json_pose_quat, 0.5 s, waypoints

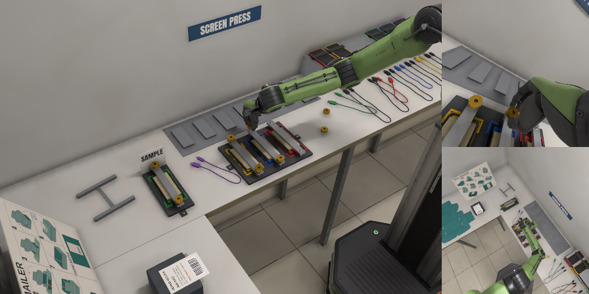R 408 -526 73, -1 -1 -100, -19 -98 1, 20, tips 14 28 124, 23 64 125, 6 62 126, -10 43 56. Base. Camera 1117 437 1128, -37 -61 -70, -85 52 -1
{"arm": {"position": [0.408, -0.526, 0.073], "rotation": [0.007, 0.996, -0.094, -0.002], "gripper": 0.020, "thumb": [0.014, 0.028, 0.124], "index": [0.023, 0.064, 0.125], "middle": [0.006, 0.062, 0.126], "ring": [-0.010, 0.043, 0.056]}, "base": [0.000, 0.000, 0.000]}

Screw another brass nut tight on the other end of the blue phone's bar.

{"arm": {"position": [0.402, -0.528, 0.068], "rotation": [0.006, 0.991, -0.131, -0.003], "gripper": 0.005, "thumb": [0.015, 0.036, 0.122], "index": [0.023, 0.059, 0.124], "middle": [0.006, 0.057, 0.124], "ring": [-0.010, 0.042, 0.056]}}
